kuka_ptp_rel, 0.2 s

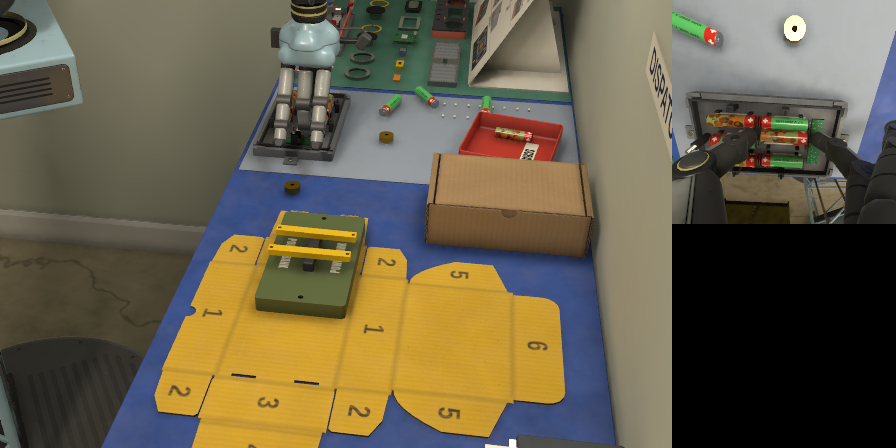R joints -3 36 -7 127 14 18 107, 566 -26 867, 0 0 -100, -54 -84 0, 72, tips 0 -49 176, 30 125 157, 0 47 178, -30 125 157. Torso joints 552. Base. Camera 18 -1348 1610, 34 75 -57, 91 -41 0

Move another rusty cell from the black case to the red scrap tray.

PTP_REL {A1 0.16, A2 -0.04, A3 0.13, A4 0.09, A5 0.09, A6 -0.27, A7 -0.09}
GRIP(62.7)
SET_thumb({thumb_x 0.0, thumb_y 2.8, thumb_z -0.2})
SET_middle({middle_x 0.0, middle_y -3.7, middle_z 0.0})
